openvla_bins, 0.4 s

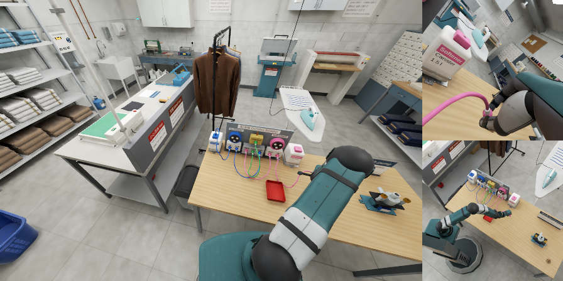R 665 224 904, 28 57 77, 66 -70 28, 4, tips 15 34 125, 15 60 126, 7 45 63. Base. Camera 1726, 0 -72 -69

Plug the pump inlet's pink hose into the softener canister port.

123 78 140 159 119 175 0 128 128 128 128 128 128 128 128 128 128 128 128
